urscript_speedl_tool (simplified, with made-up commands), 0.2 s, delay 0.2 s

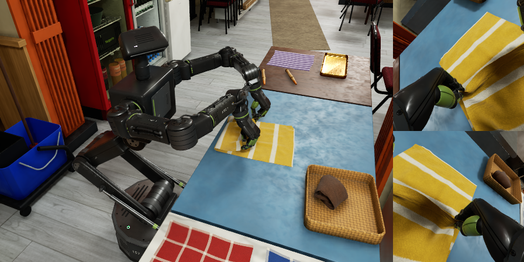R 181 816 1059, -26 96 11, 89 28 -37, 0, tips 14 47 123, 22 52 126, 4 50 127, -12 47 122, -27 49 109. L 255 818 1257, -26 96 11, -89 -28 36, 0, tips 15 -42 123, 23 -53 127, 5 -42 123, -13 -47 122, -28 -49 109. Base. Camera 1661, -1 58 82, 100 3 0

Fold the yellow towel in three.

right: speedl(in_tool([0.001, 0.032, 0.013, -0.08, 0.01, 0.00]), a=5)
right: rq_move(255)
right: set_thumb([0.000, 0.000, 0.000])
right: set_index([0.000, 0.000, 0.000])
right: set_middle([0.000, 0.000, 0.000])
right: set_ring([0.000, 0.000, 0.000])
right: set_little([0.000, 0.000, 0.000])
left: speedl(in_tool([0.001, -0.031, 0.010, 0.08, -0.02, -0.01]), a=5)
left: rq_move(255)
left: set_thumb([0.000, 0.000, 0.000])
left: set_index([0.000, 0.000, 0.000])
left: set_middle([0.000, 0.000, 0.000])
left: set_ring([0.000, 0.000, 0.000])
left: set_little([0.000, 0.000, 0.000])
set_base([0.000, 0.000, 0.00])
